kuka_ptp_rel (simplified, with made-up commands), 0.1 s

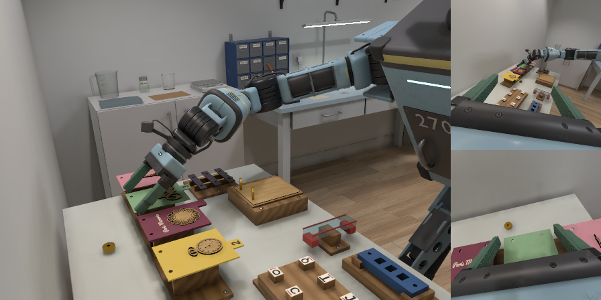R joints 105 34 -77 73 -140 51 50, 780 -252 78, 77 1 -63, 1 -100 0, 110. L joints 8 72 39 127 -41 45 -60, 433 292 285, 47 -87 -13, -88 -45 -17, 110. Torso joints 343. Base. Camera 890 516 451, -37 -86 -35, -91 42 -6

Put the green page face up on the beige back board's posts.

; hold
